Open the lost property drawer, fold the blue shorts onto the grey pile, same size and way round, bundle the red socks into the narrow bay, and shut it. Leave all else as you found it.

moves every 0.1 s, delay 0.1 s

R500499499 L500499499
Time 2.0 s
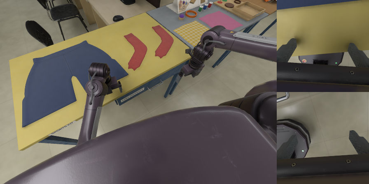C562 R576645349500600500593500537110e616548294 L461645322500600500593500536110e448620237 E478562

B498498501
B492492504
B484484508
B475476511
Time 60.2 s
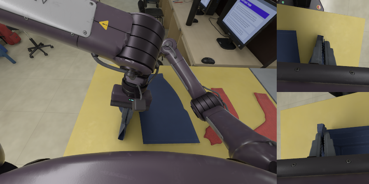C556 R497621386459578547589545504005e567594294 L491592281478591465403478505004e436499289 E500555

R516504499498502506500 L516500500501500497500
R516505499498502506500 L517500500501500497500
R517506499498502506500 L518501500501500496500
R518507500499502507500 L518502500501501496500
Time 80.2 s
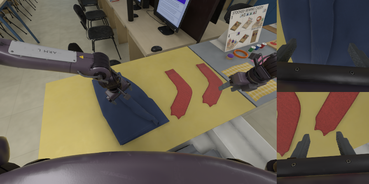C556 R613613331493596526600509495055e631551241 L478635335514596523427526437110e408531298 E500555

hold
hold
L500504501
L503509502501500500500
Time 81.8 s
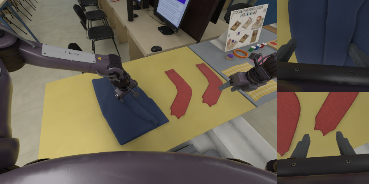C556 R613613330493596526600508495055e631551241 L489642344514596523427526437110e419536305 E500555

L510500508
L509500508
L509499508
L509498507
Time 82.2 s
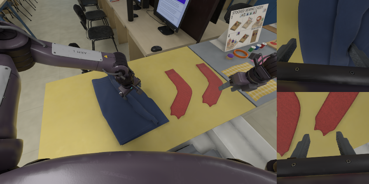C556 R613613330493596526600508495055e631551241 L493642347514596523427526437110e424538306 E500555

L505499504e508499502
hold
hold
hold
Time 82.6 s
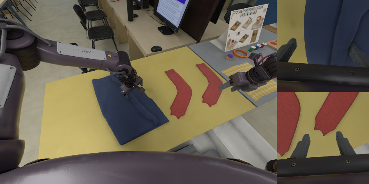C556 R613613330493596526600509495055e631551241 L495642349514596523427526437110e426537307 E500555

hold
hold
hold
hold
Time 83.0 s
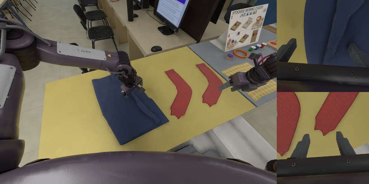C556 R613613330493596526600509495055e631551241 L495642349514596524427526437110e426537307 E500555

hold
hold
hold
hold
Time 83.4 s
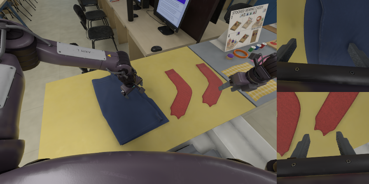C556 R613613330493596526600509495055e631551241 L495642349514596524427526437110e426537307 E500555

hold
L505499501
L511498503
L514498503
L515498502
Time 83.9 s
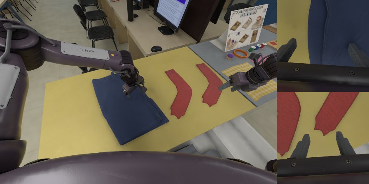C556 R613613330493596526600509495055e631551241 L499642350514596524427526437110e429538308 E500555

L514498502
L513498502
L513498501
L514498501
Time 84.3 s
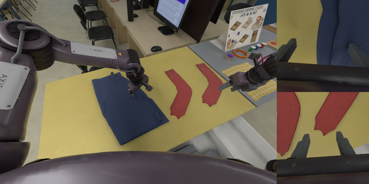C556 R613613330493596526600508495055e631551241 L505642351514596523427526437110e435539309 E500555

L515498499501500499500
L515498497
L515498497
L515498496e518501501
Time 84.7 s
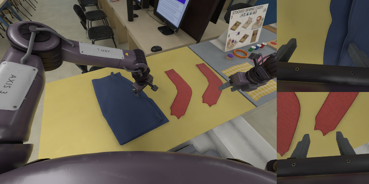C556 R613613330493596526600508495055e631551241 L512641351514596524427527437110e440540309 E500555

L515499495e517499500
L516498495
L516498495
L514498495
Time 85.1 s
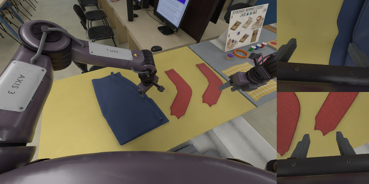C556 R613613330493596526600509495055e631551241 L520640349514596524427527437110e447539309 E500555

L508499497
hold
L499499499
hold
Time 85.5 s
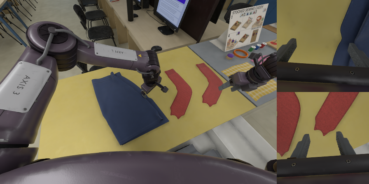C556 R613613330493596526600508495055e631551241 L522640348514596524427527437110e449540309 E500555

hold
hold
L498490501
L497481503
L493479505
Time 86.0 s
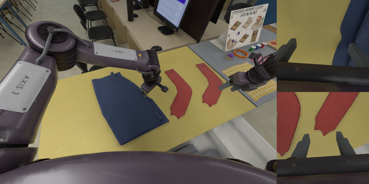C556 R613613330493596526600509495055e631551241 L522637349515596524427527437110e448538309 E500555

L489482506
L482487509501502501500
L475492512502503502500
L469496513503503502500
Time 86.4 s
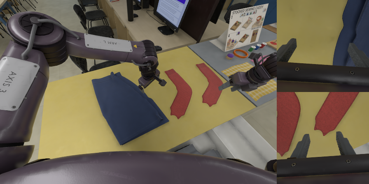C556 R613613330493596526600509495055e631551241 L516631353514596525425527439110e442534308 E500555

L466498513503503502500
L464500514503503502500e481495497
L464500514503503502500e482496497
L464499514503503502500e482498497
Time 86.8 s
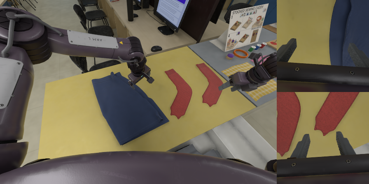C556 R613613330493596526600509495055e631551241 L501631359512595529422527444110e432531307 E500555

L464500513503503502500e482498496
L465500514503503502500e482498495
L464500514503502502500e485499496
L465499514503502502500
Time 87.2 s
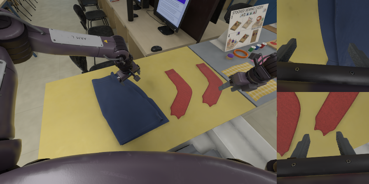C556 R613613330493596526600509495055e631551241 L486631366511594532419527448110e423530304 E500555

L465499514503503502500
L465500514503503502500e481507495
L465500514503503502500e481510495
L467501514503503502500
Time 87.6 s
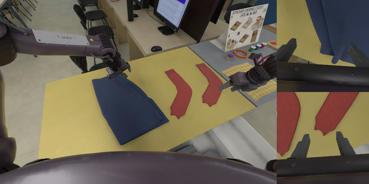C556 R613613330493596526600509495055e631551241 L471631373509593536416526453110e414532302 E500555

L471502515503503502500e490509498
L477505517e494515501
L482509518
L487512519
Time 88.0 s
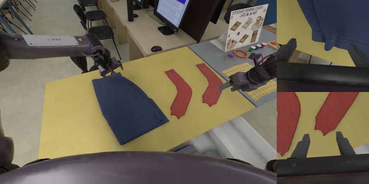C556 R613613330493596526600509495055e631551241 L459633381508592538414526457110e411537301 E500555

L491512518
L495507510
L498501502
hold
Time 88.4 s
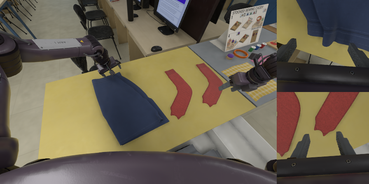C556 R613613330493596526600509495055e631551240 L456637387508592538414526457110e414540303 E500555

hold
hold
hold
hold
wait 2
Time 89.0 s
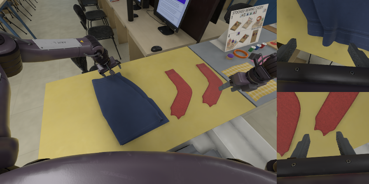C556 R613613330493596526600509495055e631551240 L456637387508592538414526457110e414540303 E500555

L505494500
L510488502
L512485502
L513486503501500500500
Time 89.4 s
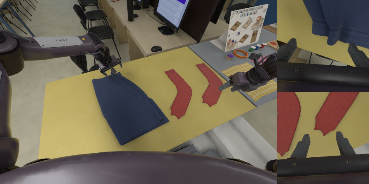C556 R613613330493596526600509495055e631551240 L460633388508592538414526457110e416538304 E500555

L518493506
L521502508
L515508505
L506509501
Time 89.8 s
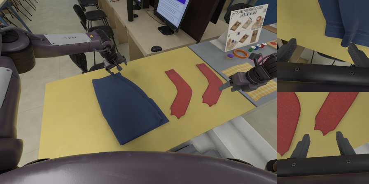C556 R613613330493596526600509495055e631551240 L468634391508592539414526457110e423540306 E500555

L501509499
L500509499
L500510500
L501509500
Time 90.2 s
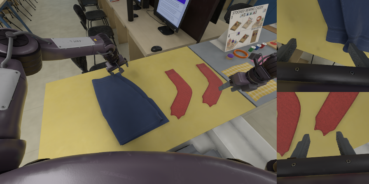C556 R613613330493596526600508495055e631551240 L469638391508592539414526457110e424543307 E500555

L502507500
L502505500
L502504500
L502504500
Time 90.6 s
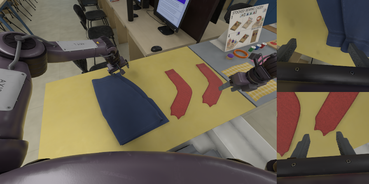C556 R613613330493596526600509495055e631551240 L470641392508592539414526457110e426545308 E500555

L503504500
L503504500
L505502501
L507500502
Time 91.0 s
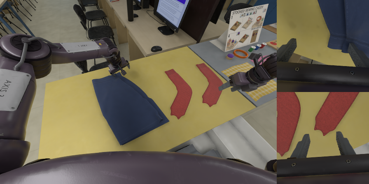C556 R613613330493596526600508495055e631551241 L472642393508592539413526457110e428546308 E500555

L508500503
L509500503
L508499503
L507497503
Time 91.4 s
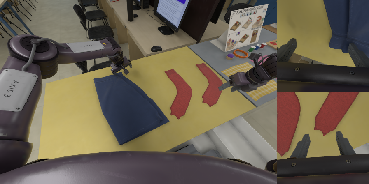C556 R613613330493596526600509495055e631551241 L475642394508592539413525457110e433547309 E500555

L504490502
L501482500
L499477499
L498478498
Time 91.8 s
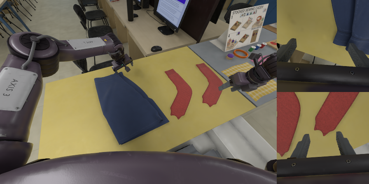C556 R613613330493596526600509495055e631551240 L477636395508592539414526457110e432544309 E500555

L498487498
hold
L499499499
L499499499
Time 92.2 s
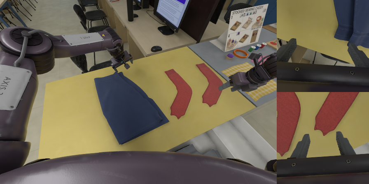C556 R613613330493596526600509495055e631551240 L477633395508592539414526457110e432542308 E500555

hold
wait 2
L499498498
hold
hold
